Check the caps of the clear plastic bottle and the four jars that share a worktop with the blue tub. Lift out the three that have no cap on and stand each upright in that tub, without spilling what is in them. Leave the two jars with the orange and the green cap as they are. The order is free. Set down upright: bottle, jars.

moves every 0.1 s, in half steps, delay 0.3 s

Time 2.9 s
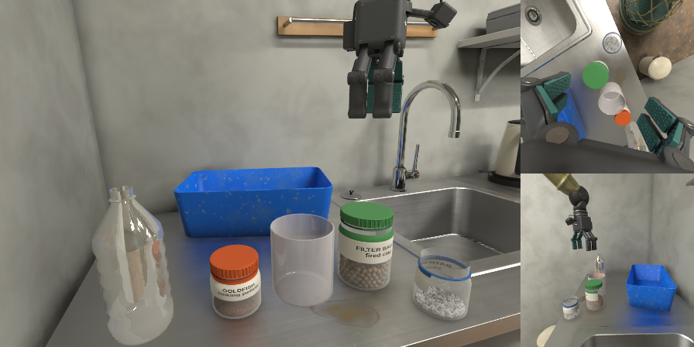C514 R542502356500600501449501414112e625377299

hold
R509508495
R522524490500504500500
R539544483500508500500
R556562476500510500500
R565576472500512500500
R567584471500514500500
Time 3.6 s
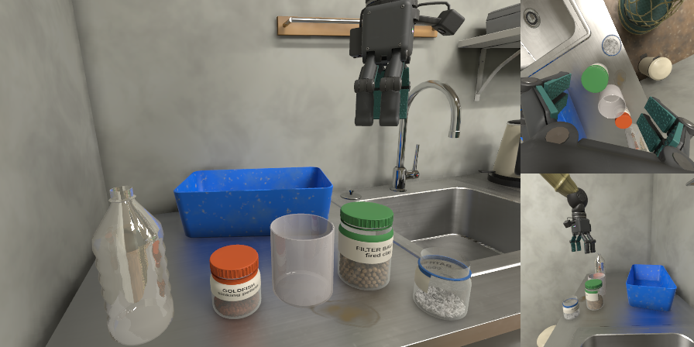C514 R545506355500600501448501415112e625377299

R557592474500514500500
R548600479500514500500
R535600484500514500500
R525592491500512500500
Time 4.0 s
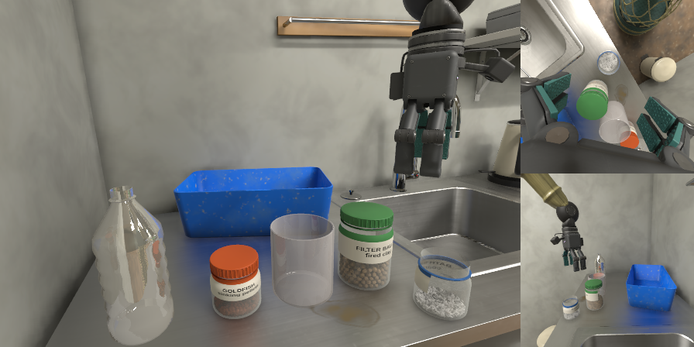C514 R559523349500600501440500420112e625377299

R513574494500508500500
R505554496500506500500
R501532498
R500514500
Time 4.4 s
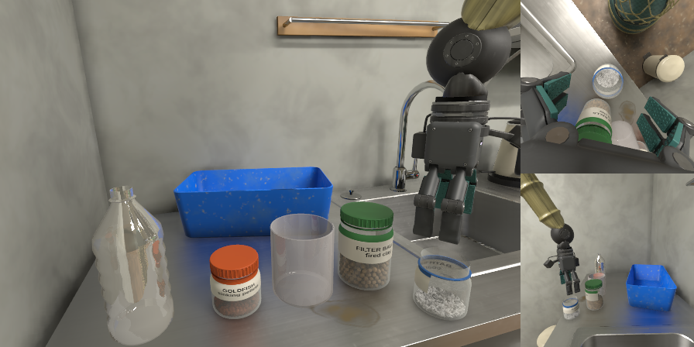C514 R566544346500600500433500426112e616382305

hold
hold
hold
hold
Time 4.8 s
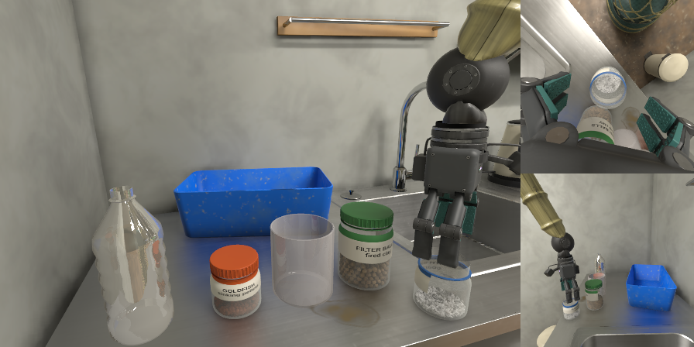C514 R566550346500600500431500427112e611386308

R501516498500500500482
R501534498
R499552498
R500560500
R500552500
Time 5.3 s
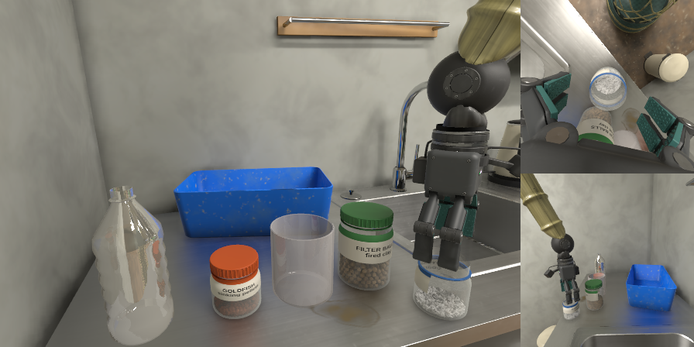C514 R566552346500600500431500427108e611387309

R500536500
R499518498
R499506498
hold
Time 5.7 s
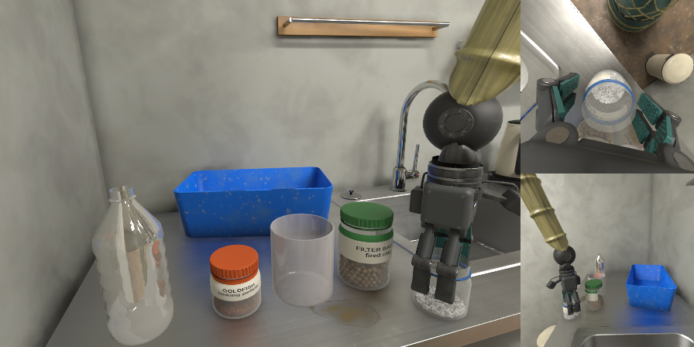C514 R566563346500600500431500427094e604394315

hold
R502500499500500500471
hold
hold
hold
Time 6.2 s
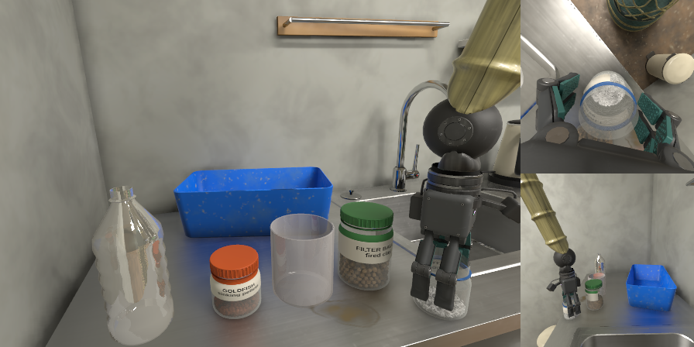C514 R566565346500600500431500427094e602396317

R499496498
R499482498500502500500
R500464500
R500436500500504500500
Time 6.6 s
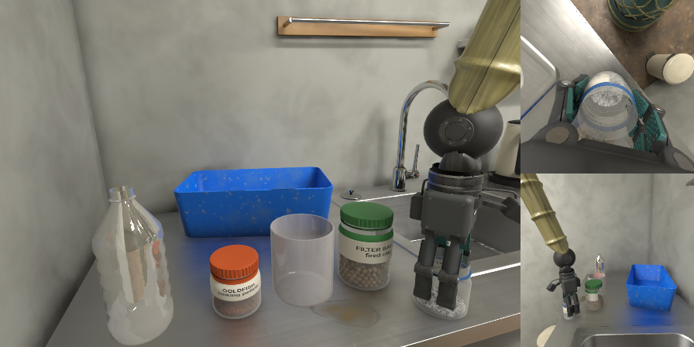C514 R566565346500600500431500427069e602396317

R499414498500508500500
R498398501500510500500
R495390504499510498500
R487390514499510498500
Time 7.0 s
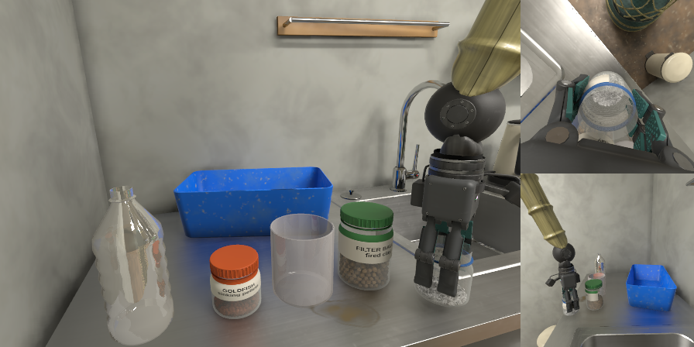C514 R566558346500600500430500429069e607391313

R478396525500510500500e538470448
R463410539500512500500
R449424556500512500500
R434448570499512498500
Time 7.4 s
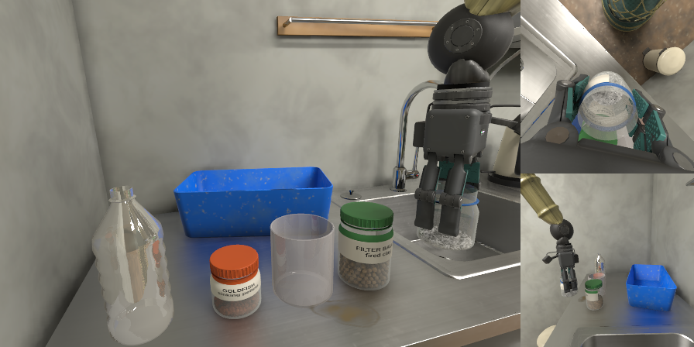C514 R565535347500600500425500434069e619380300

R428472578500512500500
R423494583500512500500
R423506583501512502500
R423512583502514501500
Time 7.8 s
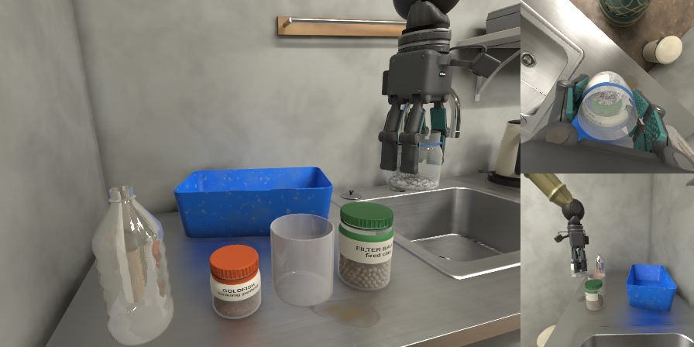C514 R555518358500600500419500441069e619379296

R425516583502514501500
R425518583501514502500
R423518583501512502500
R423516583502512501500
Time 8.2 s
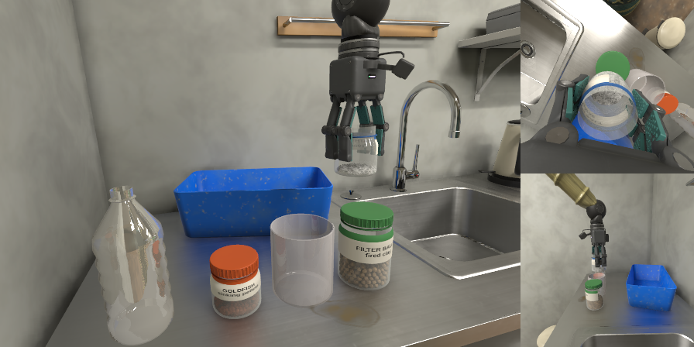C514 R538518376500600500414500449069e607389307

R425516583502512501500
R423518581502512501500
R423518583501512502500
R424518585501512502500
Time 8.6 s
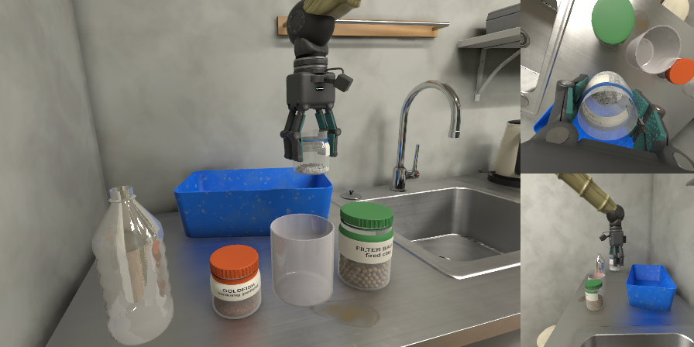C514 R522521393501600499410500457069e595403319

R427518582501510502500
R431516575502508501500
R439514564502508501500
R456512550
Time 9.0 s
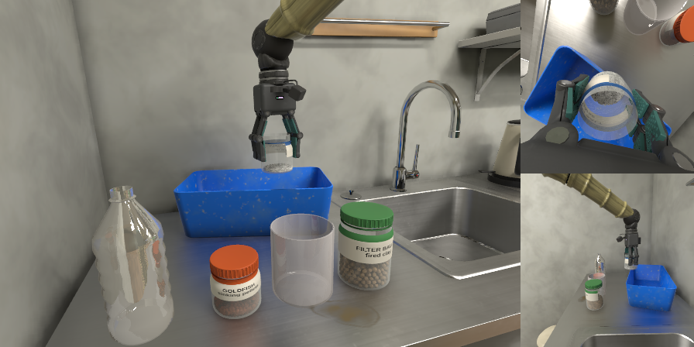C514 R506524411501600499406500466069e585422332

R470510533501504502500
R484504519
R493500506
hold
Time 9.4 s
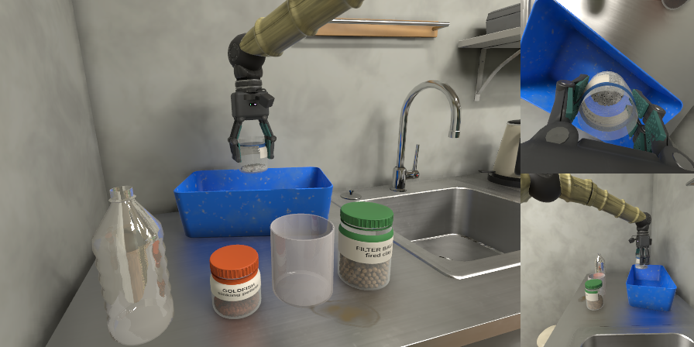C514 R493527425501600500404501471069e579444344

hold
hold
hold
R500518500
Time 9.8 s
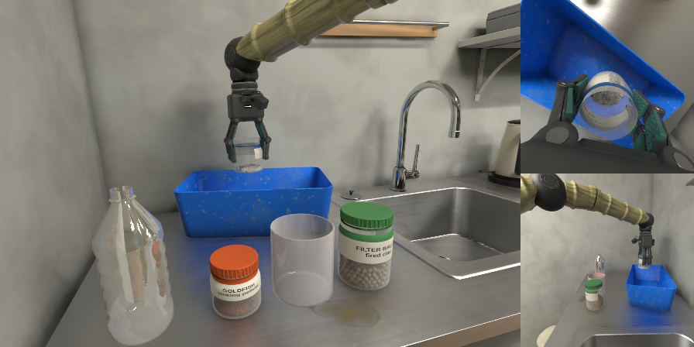C514 R491528427500600500404500472069e578450347

R499538498
R499568498
R500586500
R500598500
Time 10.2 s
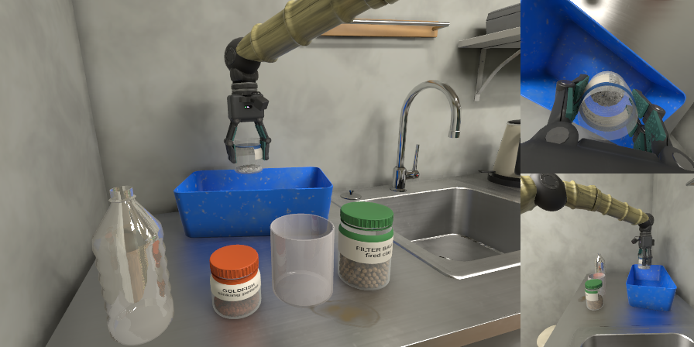C514 R491529427500600500404500472069e578450347

R500596500
R500582500
R499566498
R501548498
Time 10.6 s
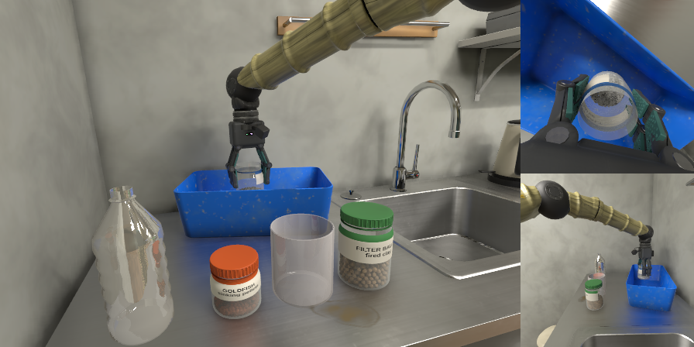C514 R491546427500600500404500472069e576458348

R502532499
R502516499
R500506500
hold
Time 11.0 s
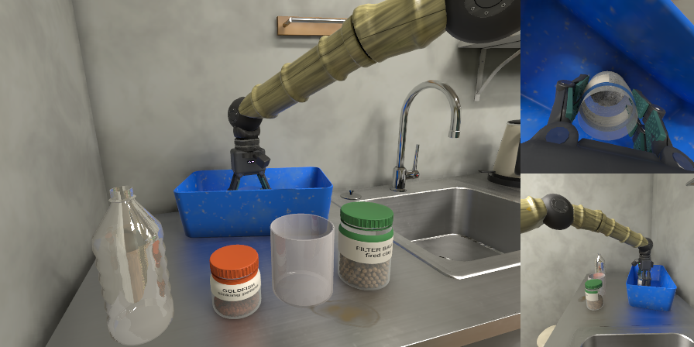C514 R491562427500600500404500472069e575466350

hold
hold
hold
R499500498502500499540
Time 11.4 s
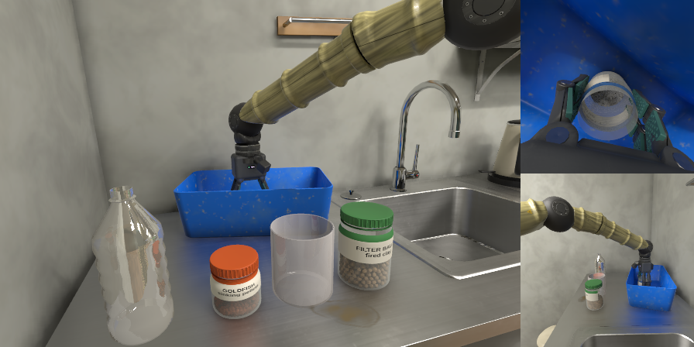C514 R491564427500600500404500472069e574467350

R499500498502500499540
R499500498500500500540
R500498500500500500532
hold
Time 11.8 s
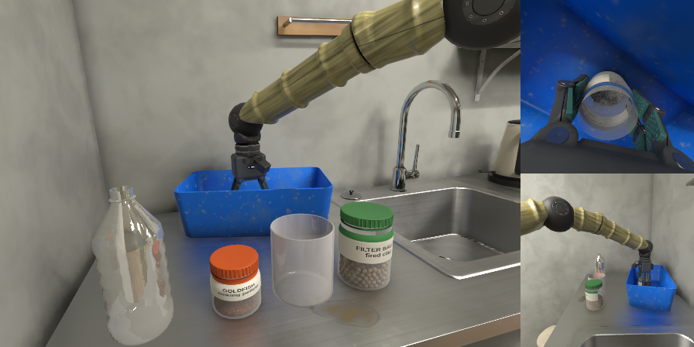C514 R491564427500600500404500472069e574467350

hold
R499492498
R499478498
R499454498
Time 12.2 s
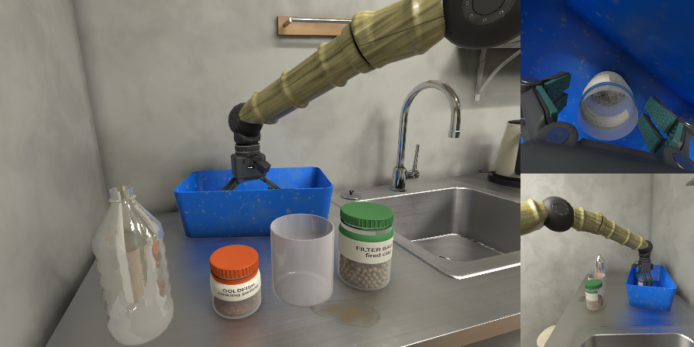C514 R491564427500600500404500472112e574467350

R501428498e503460489
R504408491500498500500e505442482
R506400478500494500500e512422474
R513408457500488500500e513404463
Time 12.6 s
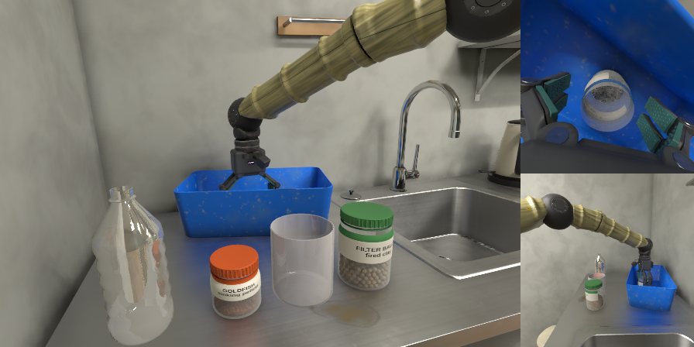C514 R491560427500600500404500472112e575464349

R523426433500478500500e515390448
R529450415500470500500e518390439
R530474407499466498500
R529492409499464498500
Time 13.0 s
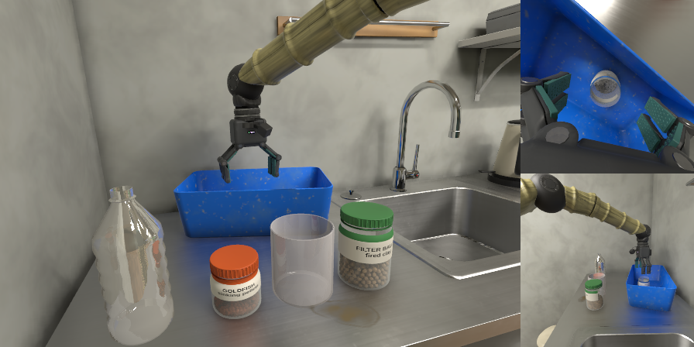C514 R492540423500600501406500467112e577448343

R528502413498464499500
R529502417498464499500
R527500418500464500500
R527500416500464500500
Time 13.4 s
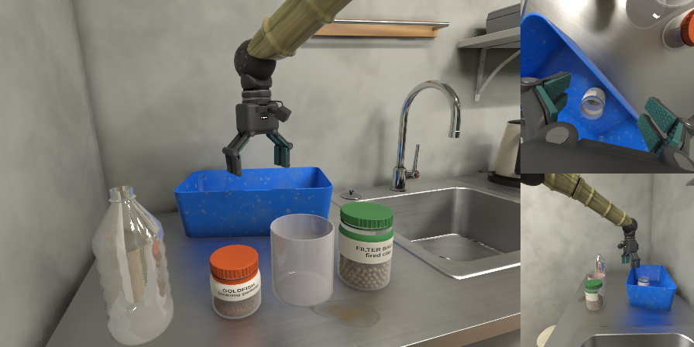C514 R499533404500600501416500445112e581426331

R528500413499464498500
R528500413499464498500
R529500411498466499500
R529504411498468499500
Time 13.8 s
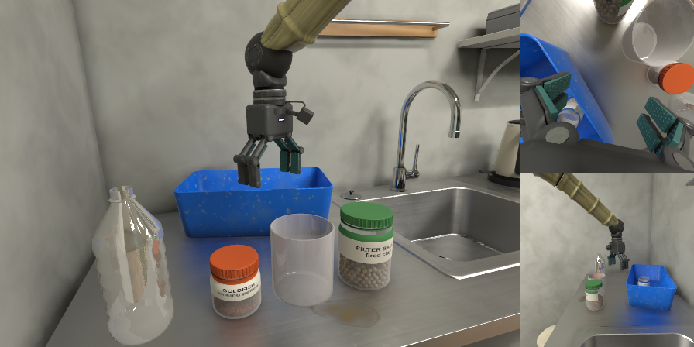C514 R505534387499600501434500425112e586414322

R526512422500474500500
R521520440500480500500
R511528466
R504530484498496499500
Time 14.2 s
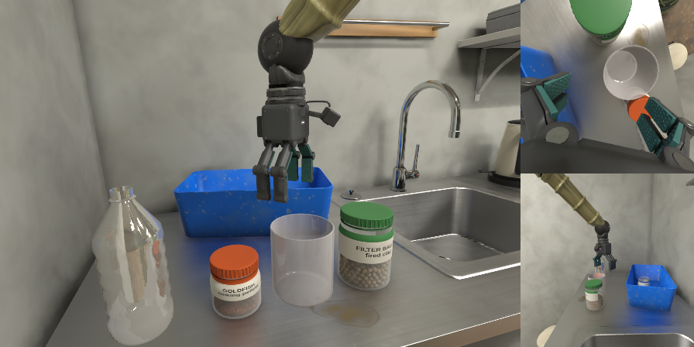C514 R511534368500600501455500410112e592404315

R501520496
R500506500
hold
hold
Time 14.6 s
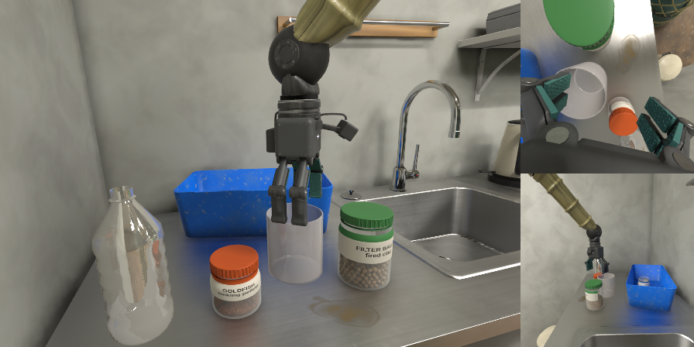C514 R514540359500600501464501407112e592402313

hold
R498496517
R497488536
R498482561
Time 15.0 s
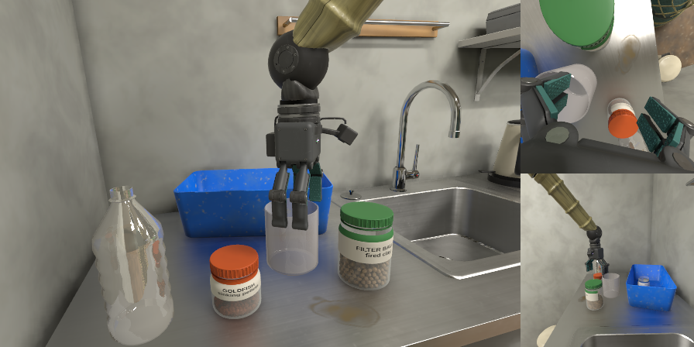C514 R514540359500600500464500407112e592403313

R496478578
R494486576
R495498564
R496514538
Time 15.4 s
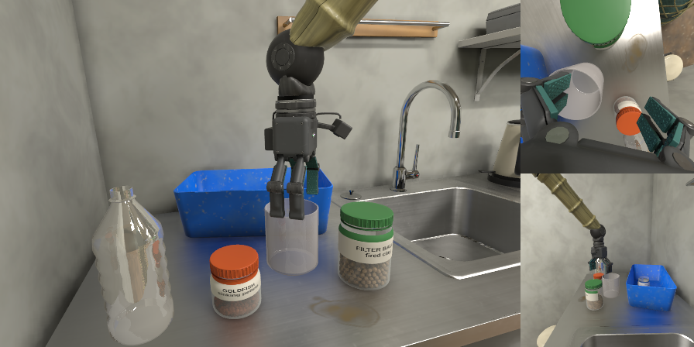C514 R514538366500600500464500407112e593404317

R499524519
R499520504
R500508500
hold
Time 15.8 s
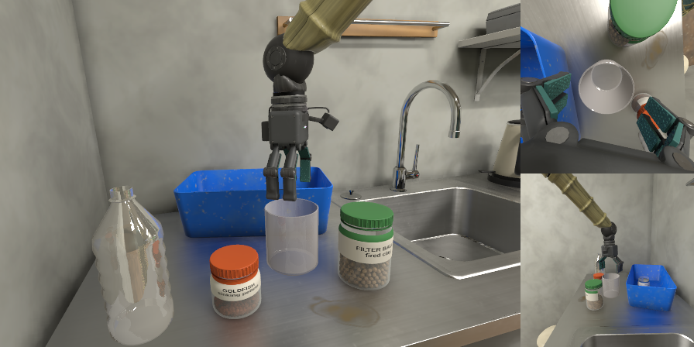C514 R513538380500600500464500407112e593408326

hold
hold
hold
R501514496
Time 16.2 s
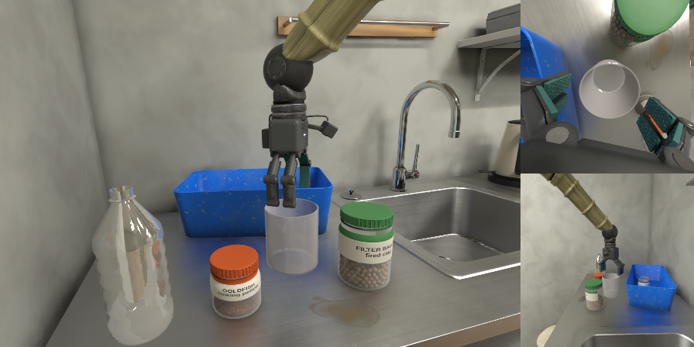C514 R513540381500600500464500407112e592410327

R502530493e487512497
R500546494
R499552498
R500546500
R502532499
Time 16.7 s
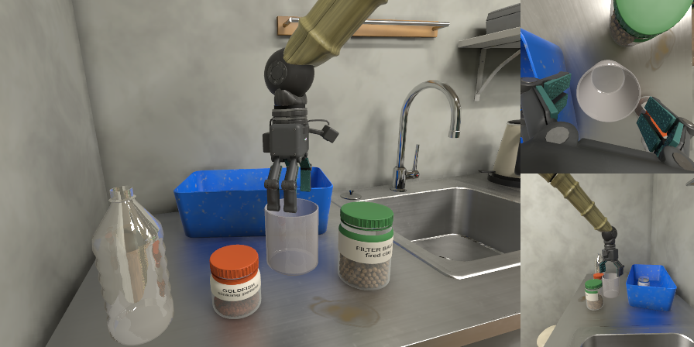C514 R513544380500600500464500407112e591411327

R499516498
R499506498
hold
hold
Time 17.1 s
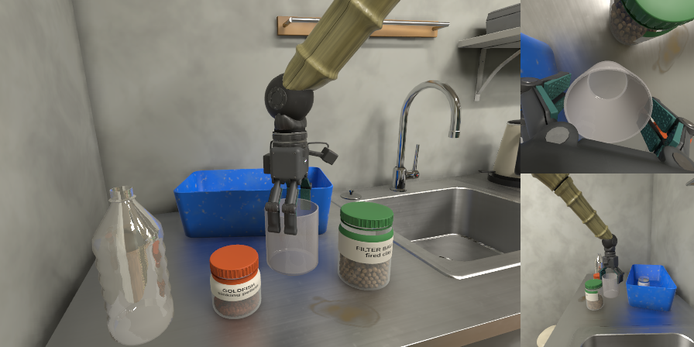C514 R513553380500600500464500407112e588416328

hold
R500498500500500500485
hold
hold
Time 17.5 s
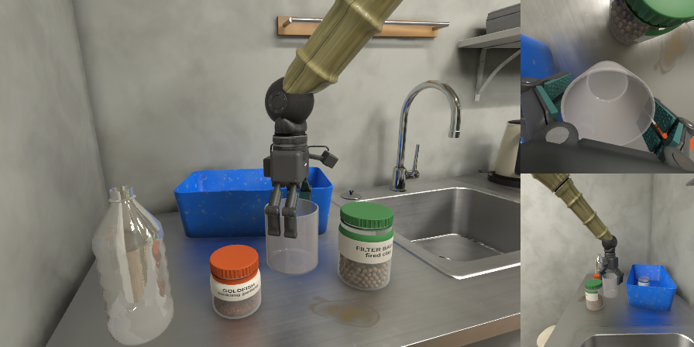C514 R513554380500600500464500407112e587416328

hold
R501492498
R502474499
R500448500
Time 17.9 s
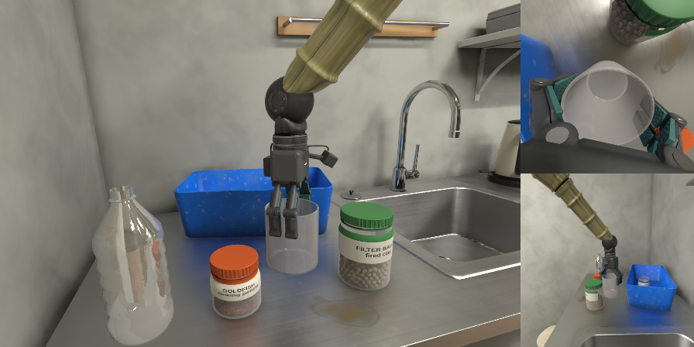C514 R513554380500600500464500407101e587416329

R502422501
R506406507
R510394514
R519396524
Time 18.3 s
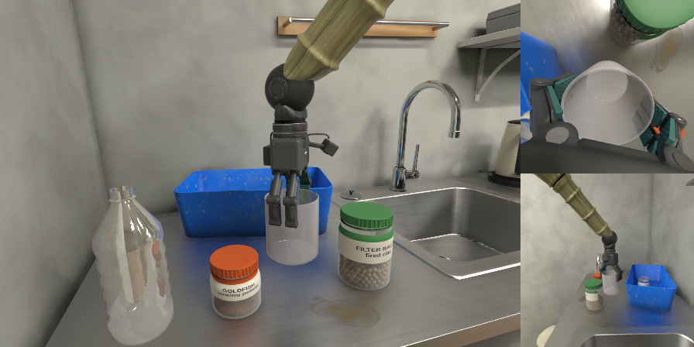C514 R513547380500600500464500407101e589413327

R527404536
R538428554
R547460572
R543484588
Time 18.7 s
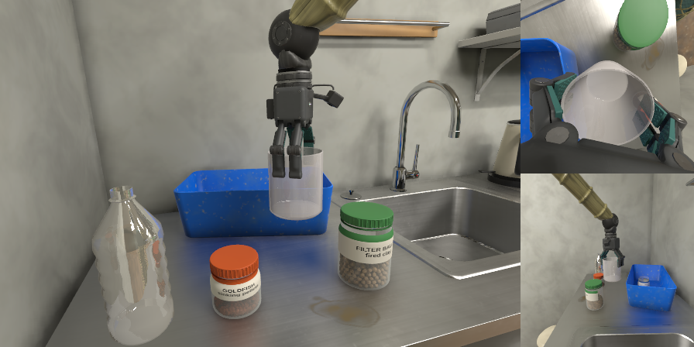C514 R516525384500600500464500407101e598403325

R530496602
R511502609
R493502610
R481502605
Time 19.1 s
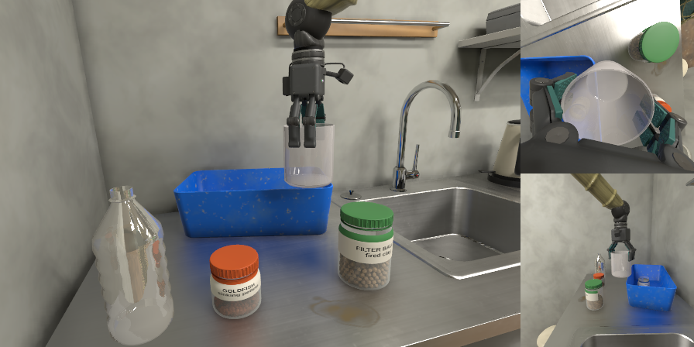C514 R525516401500600500464500407101e606400332

R476500594
R476500573
R481498551
R487498528
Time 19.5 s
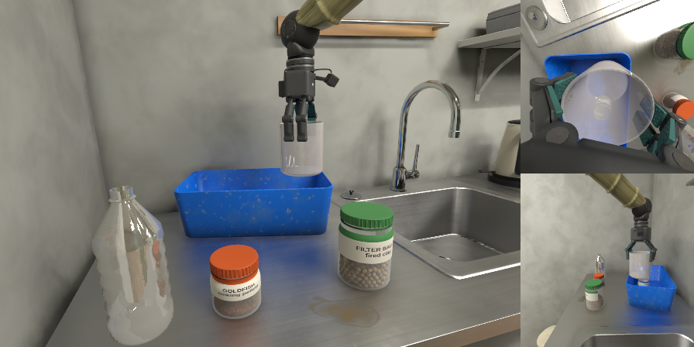C514 R523517424501600499464500407101e605412346

R495498512
hold
hold
hold
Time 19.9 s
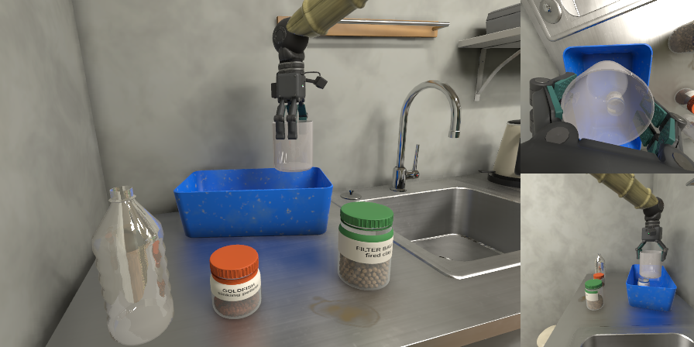C514 R520517434500600500464500407101e602422353

hold
hold
R499498496
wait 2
R499498498
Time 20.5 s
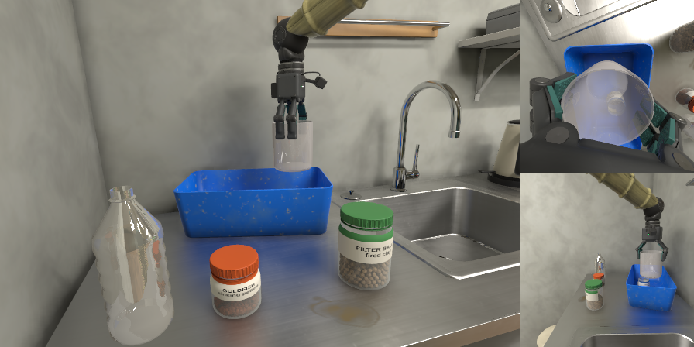C514 R520517434500600500464500407101e602422353

hold
R499502498
R499516498
R500536500
R500566500
R500588500
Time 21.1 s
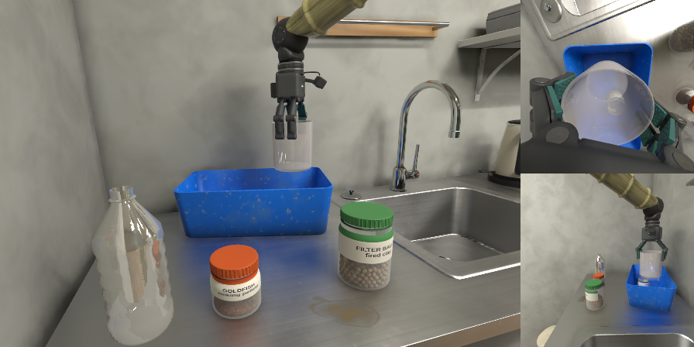C514 R520517434500600500464500407101e602422353

R500596500
R499594498e480540510
R499582498e481536507
R499566498
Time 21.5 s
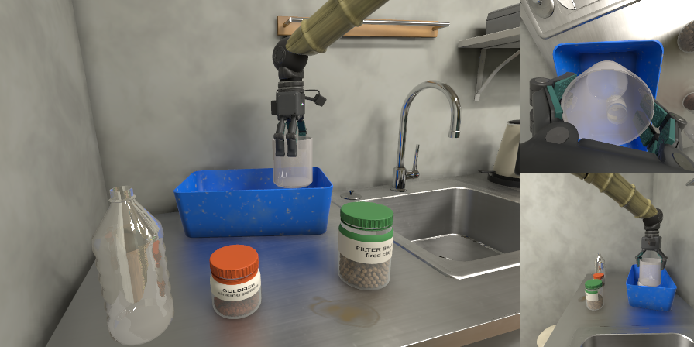C514 R520530434501600500464500407101e599427355

R501548498
R501532498
R499516498
hold
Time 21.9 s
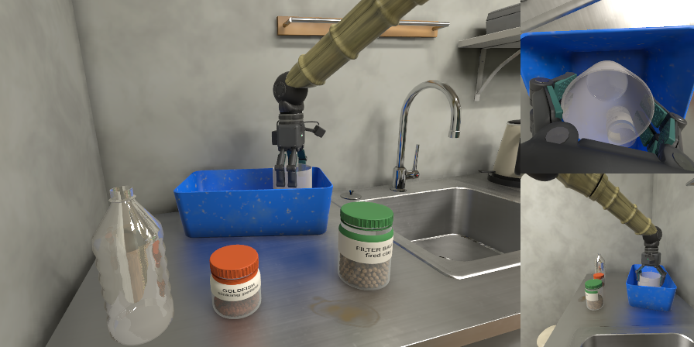C514 R519548434501600500464500407101e595436358

hold
hold
R500500500
R500502500500500500511
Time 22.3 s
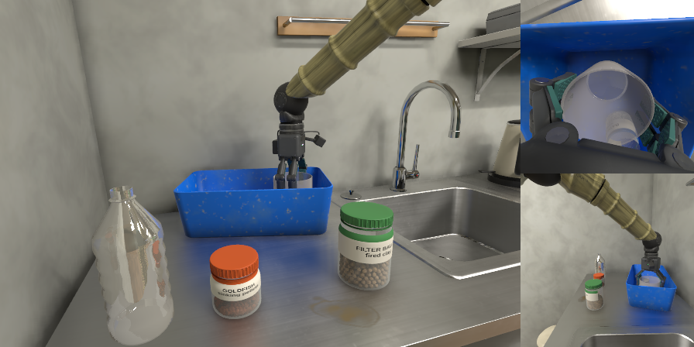C514 R520553434500600500464500407101e595438359

hold
hold
hold
R501490498501500502500
